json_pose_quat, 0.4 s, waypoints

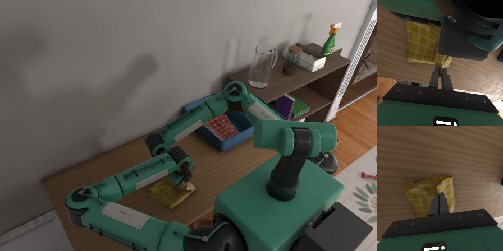R 567 28 90, 4 -25 -97, 19 -95 25, 3. L 459 12 103, 9 -24 -97, 18 -95 25, 8. Base. Camera -176 545 1158, 57 -49 -66, -62 -78 4
{"right": {"position": [0.567, 0.028, 0.090], "rotation": [0.126, 0.987, 0.095, 0.006], "gripper": 0.003}, "left": {"position": [0.459, 0.012, 0.103], "rotation": [0.125, 0.987, 0.093, 0.036], "gripper": 0.008}, "base": [0.000, 0.000, 0.000]}

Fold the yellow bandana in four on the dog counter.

{"right": {"position": [0.567, 0.034, 0.086], "rotation": [0.138, 0.985, 0.099, 0.009]}, "left": {"position": [0.459, 0.021, 0.099], "rotation": [0.137, 0.985, 0.094, 0.035], "gripper": 0.006}}
